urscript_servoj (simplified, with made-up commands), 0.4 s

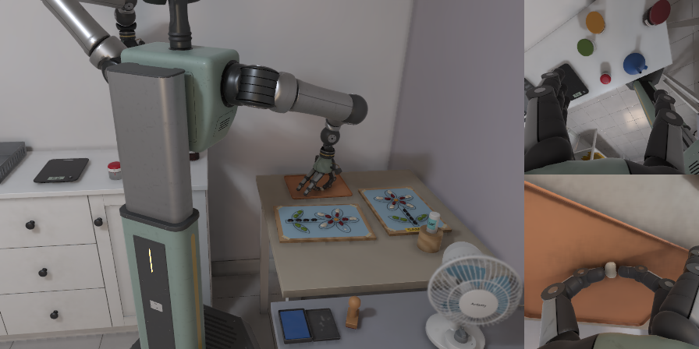R joints 68 42 -93 72 -71 -5 -29, 534 -308 6, -9 5 -99, -84 53 10, 17, tips 0 -18 128, 23 103 129, 0 16 131, -23 103 129. L joints 14 134 -5 126 -70 41 -144, 341 443 427, 0 0 -100, 0 -100 0, 126, tips 0 76 145, 23 -74 147, 0 -74 147, -23 -74 147. Torso joints 776. Base. Camera -989 -733 839, 82 37 -44, 42 -91 1
right: servoj([1.1898, 0.7295, -1.6275, 1.2561, -1.2365, -0.0821, -0.5046])
right: rq_move(221)
right: set_thumb([0.000, -0.018, 0.128])
right: set_index([0.023, 0.103, 0.129])
right: set_middle([0.000, 0.016, 0.131])
right: set_ring([-0.023, 0.103, 0.129])
left: servoj([0.2368, 2.3463, -0.0896, 2.1978, -1.2200, 0.7108, -2.5162])
left: rq_move(0)
left: set_thumb([0.000, 0.076, 0.145])
left: set_index([0.023, -0.074, 0.147])
left: set_middle([0.000, -0.074, 0.147])
left: set_ring([-0.023, -0.074, 0.147])
set_torso([0.776])
set_base([0.000, 0.000, 0.0000])

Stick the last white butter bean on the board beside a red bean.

right: servoj([1.1887, 0.7301, -1.6279, 1.2548, -1.2354, -0.0814, -0.5065])
right: rq_move(255)
right: set_thumb([0.000, -0.017, 0.128])
right: set_index([0.023, 0.102, 0.129])
right: set_middle([0.000, 0.012, 0.129])
right: set_ring([-0.023, 0.103, 0.130])
left: servoj([0.2359, 2.3465, -0.0889, 2.1973, -1.2198, 0.7111, -2.5160])
